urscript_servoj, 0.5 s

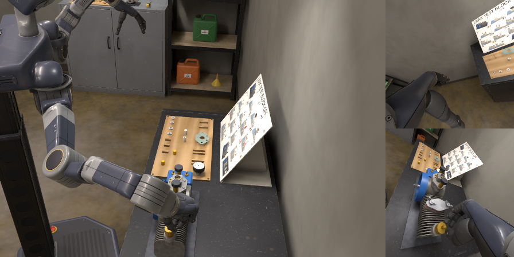R joints 83 83 -52 32 91 -102 -86, 353 -665 149, 0 0 -100, 80 60 0, 4, tips 10 36 122, 23 56 125, 6 55 123, -10 43 56, -22 42 51. L joints 71 101 -42 103 91 -103 35, 422 297 360, 0 0 -100, -100 0 0, 96, tips 15 12 123, 21 -106 124, 4 -106 125, -13 -107 122, -28 -104 102. Torso joints 619. Base. Camera 154 -1294 887, 29 79 -55, 95 -32 4
servoj([1.4486, 1.4460, -0.9130, 0.5541, 1.5913, -1.7872, -1.5025]) # right
rq_move(243) # right
set_thumb([0.010, 0.036, 0.122]) # right
set_index([0.023, 0.056, 0.125]) # right
set_middle([0.006, 0.055, 0.123]) # right
set_ring([-0.010, 0.043, 0.056]) # right
set_little([-0.022, 0.042, 0.051]) # right
servoj([1.2397, 1.7665, -0.7410, 1.7958, 1.5848, -1.7983, 0.6033]) # left
rq_move(0) # left
set_thumb([0.015, 0.012, 0.123]) # left
set_index([0.021, -0.106, 0.124]) # left
set_middle([0.004, -0.106, 0.125]) # left
set_ring([-0.013, -0.107, 0.122]) # left
set_little([-0.028, -0.104, 0.102]) # left
set_torso([0.619])
set_base([0.000, 0.000, 0.0000])

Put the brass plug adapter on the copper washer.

servoj([1.4791, 1.4238, -0.9124, 0.6060, 1.5886, -1.7968, -1.4856]) # right
rq_move(255) # right
set_thumb([0.015, 0.039, 0.122]) # right
set_index([0.023, 0.052, 0.124]) # right
set_middle([0.006, 0.052, 0.123]) # right
set_ring([-0.010, 0.042, 0.060]) # right
set_little([-0.021, 0.041, 0.054]) # right
servoj([1.2418, 1.7669, -0.7379, 1.7973, 1.5868, -1.7998, 0.6036]) # left
